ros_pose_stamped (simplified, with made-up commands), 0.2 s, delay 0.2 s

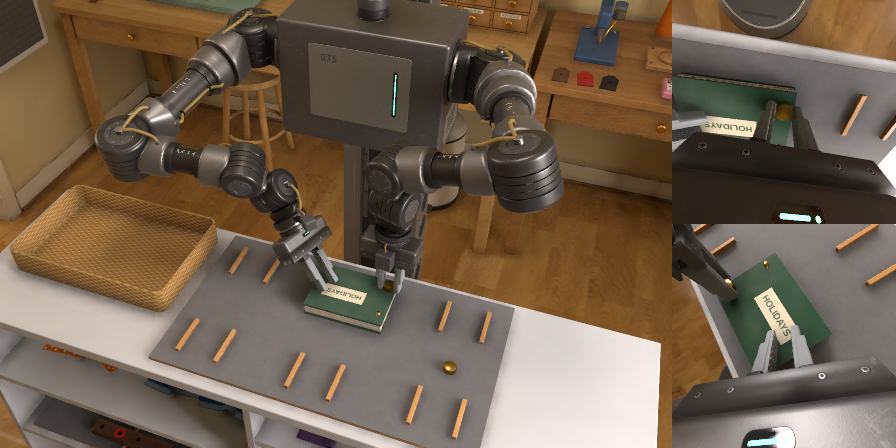R 415 36 51, 23 61 -76, 94 -35 0, 20. L 378 156 51, 0 0 -100, 8 100 0, 24. Base. Camera 1309 403 1053, -70 -27 -66, -35 94 -1
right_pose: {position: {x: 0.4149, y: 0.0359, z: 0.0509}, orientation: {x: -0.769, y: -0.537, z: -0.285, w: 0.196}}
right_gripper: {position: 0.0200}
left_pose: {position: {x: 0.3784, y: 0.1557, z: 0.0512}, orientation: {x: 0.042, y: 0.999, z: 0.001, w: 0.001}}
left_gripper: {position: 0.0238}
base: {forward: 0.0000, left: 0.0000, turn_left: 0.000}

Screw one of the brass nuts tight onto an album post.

right_pose: {position: {x: 0.4150, y: 0.0352, z: 0.0481}, orientation: {x: -0.770, y: -0.539, z: -0.282, w: 0.193}}
left_pose: {position: {x: 0.3783, y: 0.1555, z: 0.0512}, orientation: {x: -0.279, y: 0.960, z: 0.001, w: 0.001}}
left_gripper: {position: 0.0388}
